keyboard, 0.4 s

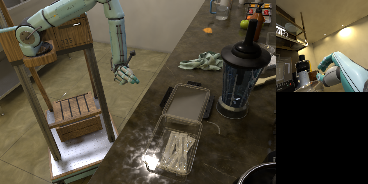R -58 602 805, 63 9 -77, -50 -71 -49, 11, tips 16 35 124, 23 60 125, 6 61 125, -10 40 65, -21 39 59. Camera 765, -5 64 77, 100 7 0

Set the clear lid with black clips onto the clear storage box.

> d27 f20 w19 k2 q9 j13 z6 index 1 1 0
